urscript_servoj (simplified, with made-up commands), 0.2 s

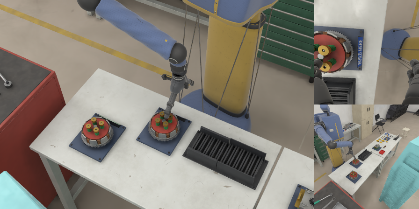R joints 87 7 -119 114 -65 -14 5, 498 89 110, -2 -1 -100, -98 -18 2, 152, tips 0 -120 156, 15 119 160, -15 119 160. Torso joints 899. Base. Camera 1535 887 1749, -46 -41 -79, -64 76 -3
servoj([1.5132, 0.1221, -2.0705, 1.9975, -1.1274, -0.2374, 0.0787])
rq_move(0)
set_thumb([0.000, -0.120, 0.156])
set_index([0.015, 0.119, 0.160])
set_middle([-0.015, 0.119, 0.160])
set_torso([0.899])
set_base([0.000, 0.000, 0.0000])

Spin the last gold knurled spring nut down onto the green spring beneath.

servoj([1.5035, 0.1062, -2.0797, 2.0123, -1.1241, -0.2222, 0.1119])
set_thumb([0.000, -0.112, 0.161])
set_middle([-0.015, 0.118, 0.160])
set_torso([0.900])
set_base([0.000, 0.000, -0.0004])
